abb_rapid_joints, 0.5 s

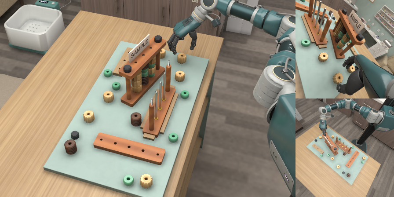R joints 101 130 -97 83 113 -67 -55, 172 -670 90, 0 0 -100, 100 5 0, 59, tips 15 10 125, 24 84 126, 7 84 126, -10 40 66, -22 39 59. Torso joints 628. Base. Camera 553 494 1064, -14 -68 -72, -98 20 0
MoveAbsJ [100.6,129.8,-97.1,83.2,112.6,-66.7,-55.3], vmax, fine, tool0;
g_MoveTo 58.6;
Set_thumb [14.8,10.2,124.6];
Set_index [24.1,83.6,125.6];
Set_middle [6.5,84.1,125.6];
Set_ring [-9.6,39.9,66.2];
Set_little [-21.5,38.9,59.5];
Set_torso [628.0];
Set_base [0.0,0.0,0.0];

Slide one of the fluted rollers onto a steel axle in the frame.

MoveAbsJ [100.8,129.2,-97.4,82.0,112.4,-66.2,-55.7], vmax, fine, tool0;
g_MoveTo 59.0;
Set_thumb [14.8,9.9,124.6];
Set_index [24.1,83.8,125.6];
Set_middle [6.5,84.3,125.7];
Set_ring [-9.6,39.9,66.1];
Set_little [-21.4,38.9,59.5];
Set_base [-0.1,-0.1,0.0];
